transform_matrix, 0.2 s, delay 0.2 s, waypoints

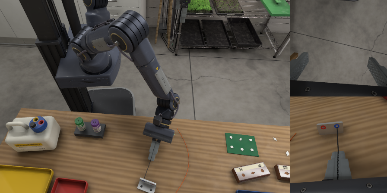R 296 -633 827, -34 -76 -55, -91 42 0, 0. L 485 -34 1065, 0 0 -100, 0 100 0, 110. Camera 250 -915 1562, 5 62 -79, 100 -8 0
right matrix: -0.233 -0.909 -0.345 0.296 -0.502 0.416 -0.758 -0.633 0.833 -0.003 -0.554 0.827; gripper: 0.000
left matrix: -1.000 0.000 -0.002 0.485 0.000 1.000 0.002 -0.034 0.002 0.002 -1.000 1.065; gripper: 0.110

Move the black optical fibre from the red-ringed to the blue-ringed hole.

right matrix: -0.233 -0.909 -0.345 0.296 -0.502 0.416 -0.758 -0.634 0.833 -0.003 -0.554 0.827
left matrix: -1.000 0.000 -0.001 0.484 0.000 1.000 0.001 -0.034 0.001 0.001 -1.000 1.064
